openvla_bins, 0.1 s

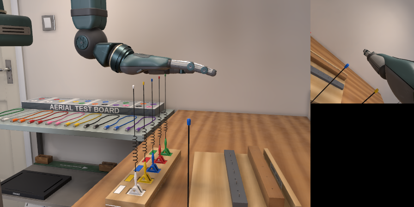R 42 -5 671, 45 89 0, 82 -41 -40, 30, tips 55 104 74, 26 143 97, 4 153 102. Base. Camera 342, -1 -98 -19

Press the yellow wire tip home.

125 119 120 128 131 129 79 128 128 128 128 128 128 128 128 128 128 128 128
